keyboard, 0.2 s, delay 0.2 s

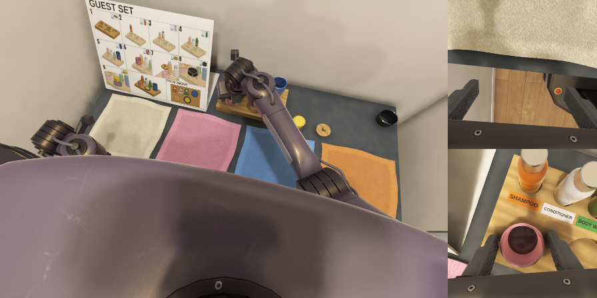R 32 626 460, -4 94 34, 99 -1 16, 62. L -387 635 201, 0 100 0, 97 0 -24, 110. Base. Head 14 68. Camera 1477, 0 93 37, 100 0 0

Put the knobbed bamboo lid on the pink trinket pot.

R> d5 r21 s9
